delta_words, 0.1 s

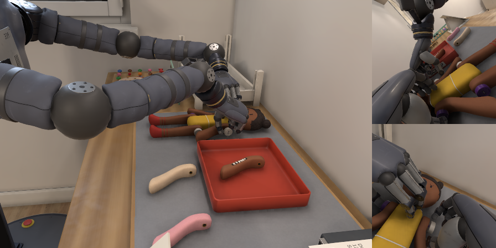R 132 409 760, -3 96 27, 99 0 12, 17, tips 14 25 123, 15 71 125, 6 44 66, -10 42 57, -22 41 52. L 119 395 844, 9 93 -36, -14 37 92, 55, tips 15 -12 124, 21 -82 126, 4 -82 125, -12 -83 122, -27 -85 109. Base. Camera 1217, 1 46 89, 100 -2 0

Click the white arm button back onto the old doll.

R right 1 down 1 away 1 tipaway 0 open 11t502490501i500502500m500500507r500499504l500499503 L down 7 tipaway 1 tipleft 1 close 3t500498500i500501499r499507500l500500501 B500500500
